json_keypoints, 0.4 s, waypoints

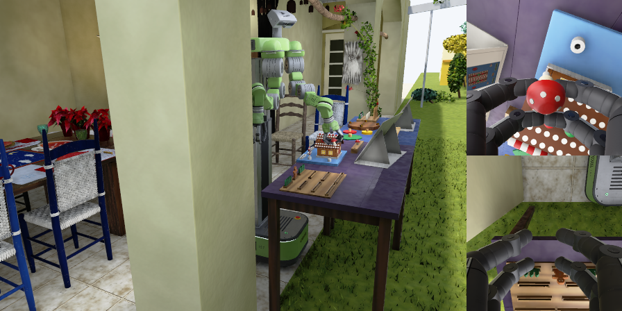R 144 -568 1013, 1 -1 -100, -1 100 -1, 25, tips 18 -20 147, 18 21 147, -18 20 147, -18 -20 146. L 453 -154 929, 18 34 -92, -94 -23 -26, 9, tips 18 14 131, 18 -11 131, -18 -5 130, -18 6 130. Base. Camera 890 -2220 1447, -46 84 -27, 88 47 -4
{"right": {"points": [143.6, -567.5, 1133.1, 144.5, -590.8, 1013.2, 144.1, -546.0, 1012.9], "thumb": [18.2, -20.2, 146.7], "index": [18.4, 20.7, 146.8], "middle": [-18.4, 20.0, 146.6], "ring": [-18.4, -20.0, 146.4]}, "left": {"points": [431.4, -194.3, 1039.5, 439.0, -157.0, 924.8, 466.2, -150.2, 932.5], "thumb": [18.3, 13.7, 130.5], "index": [18.4, -11.3, 130.8], "middle": [-18.4, -5.5, 129.7], "ring": [-18.4, 6.2, 129.5]}, "base": [0.0, 0.0, 0.000]}

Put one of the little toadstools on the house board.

{"right": {"points": [143.6, -567.8, 1133.4, 144.7, -590.7, 1013.6, 144.3, -546.5, 1013.3], "thumb": [18.2, -19.8, 146.1], "index": [18.4, 20.6, 147.1], "middle": [-18.4, 19.7, 146.7], "ring": [-18.4, -20.3, 146.5]}, "left": {"points": [433.1, -195.4, 984.5, 425.0, -163.5, 868.6, 445.0, -163.5, 869.0], "thumb": [18.3, 6.9, 126.7], "index": [18.4, 0.6, 123.8], "middle": [-18.4, 3.5, 123.8], "ring": [-18.4, -2.7, 124.6]}, "base": [0.0, 0.1, 0.000]}
